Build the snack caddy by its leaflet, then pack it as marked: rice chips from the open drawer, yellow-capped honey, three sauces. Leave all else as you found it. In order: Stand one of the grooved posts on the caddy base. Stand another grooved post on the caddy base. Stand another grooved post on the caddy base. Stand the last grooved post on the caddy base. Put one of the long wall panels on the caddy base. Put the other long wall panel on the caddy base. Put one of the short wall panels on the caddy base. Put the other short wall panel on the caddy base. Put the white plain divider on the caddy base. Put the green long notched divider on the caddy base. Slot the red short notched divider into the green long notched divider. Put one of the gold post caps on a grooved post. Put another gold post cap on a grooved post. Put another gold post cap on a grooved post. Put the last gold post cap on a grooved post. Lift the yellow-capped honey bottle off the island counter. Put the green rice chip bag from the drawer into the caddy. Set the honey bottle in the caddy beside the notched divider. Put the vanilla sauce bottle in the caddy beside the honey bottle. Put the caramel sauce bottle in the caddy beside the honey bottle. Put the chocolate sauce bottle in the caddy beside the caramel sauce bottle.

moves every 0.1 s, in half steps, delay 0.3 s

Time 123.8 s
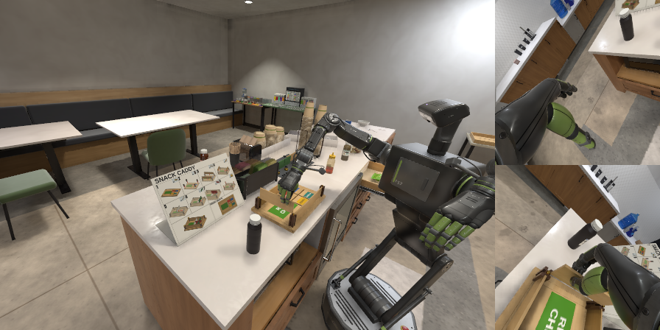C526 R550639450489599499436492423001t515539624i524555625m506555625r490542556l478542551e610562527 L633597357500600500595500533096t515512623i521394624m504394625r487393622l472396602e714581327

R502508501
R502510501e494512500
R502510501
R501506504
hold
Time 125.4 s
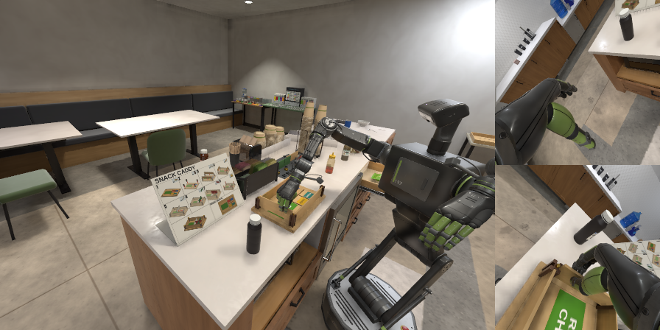C526 R550652450490599499436492423001t515539624i524555625m506555625r490543556l478542551e607570526 L633597357500600500595500533096t515512623i521394624m504394625r487393622l472396602e714581327

hold
hold
R502504501e499510498 L501504502e498508501
R502514501e499518498 L501514504e498516501
R503516503e499520498 L503516503e498518499
Re499508498
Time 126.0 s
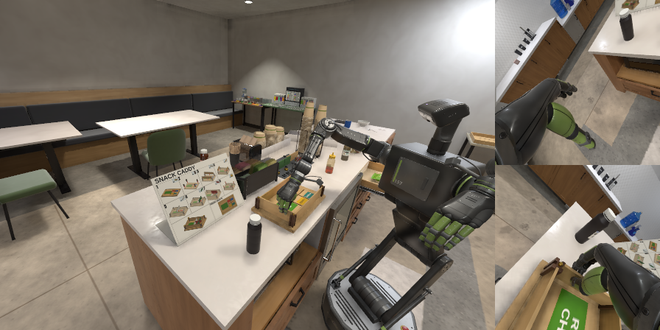C526 R550652450489599498436492423001t515539624i524555625m506555625r490543556l478542551e607570526 L633597357500600500595500533096t515512623i521394624m504394625r487393622l472396602e714582327

hold
R502498501
hold
hold
Rt501510497i499495499m500494497
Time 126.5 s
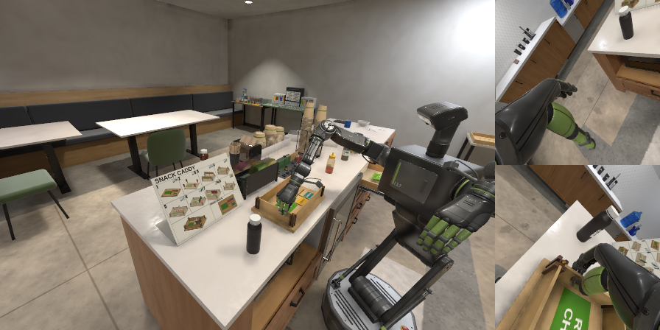C526 R550655450489599499436492423001t515539624i524555625m506555625r490543556l478542551e607572526 L633599357500600500595500533096t515512623i521394624m504394625r487393622l472396602e714584327

R502496501t500503499i500498499m500498499
Rt500499500i500501500m500501500
R501494502t500497500i500503500m500503500
R502486501t500496500i500505500m500505500
R502476501t500492500i500509500m500508500r500499502l501498502
R503468503i500507500r500498506l500499503
R503460503r500499505l501498506
R502444501r500499503l500499503
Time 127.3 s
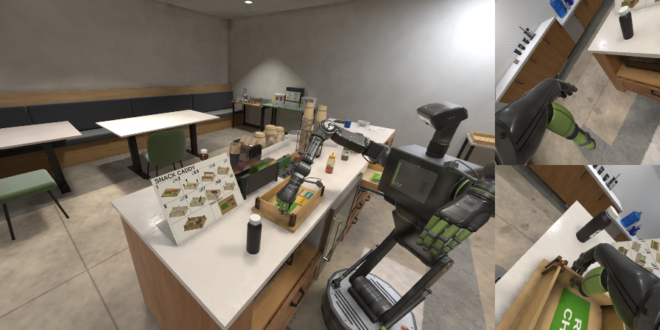C526 R550653450489599499436492423009t515535624i524559625m507559625r490543556l478542551e608571526 L633600357500600500595500533096t515512623i521394624m504394625r487393622l472396602e714584327

R502432501r500500502
R502426501r500500502l500500502
R502428501r500500502
R502452501r500500502
Rr500500502l501500502
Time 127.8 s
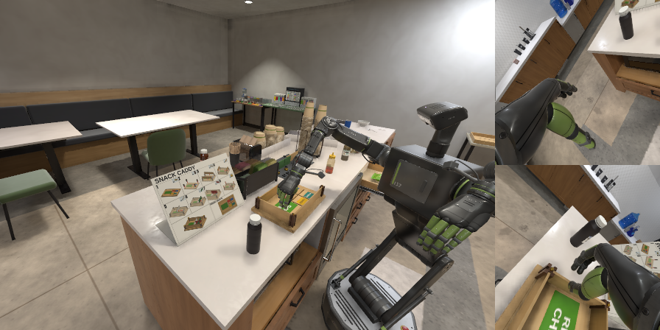C526 R550639450489599498436492423021t515529624i524565625m507565625r490541562l478540556e611566530 L633599357500600500595500533096t515512623i521394624m504394625r487393622l472396602e714584327

Rr500500502
hold
hold
hold
R503496503
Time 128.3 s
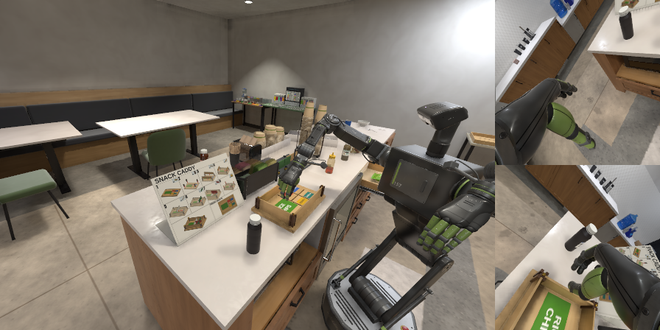C526 R550631450489599499436492423021t515529624i524565625m507565625r490541565l479540559e612564530 L633600357500600500595500533096t515512623i521394624m504394625r487393622l472396602e714584327

R500494508
R496490516502502501500
R495482525503506503500
R492476536503508503500
R491470547506508505500
R490464557506510505500
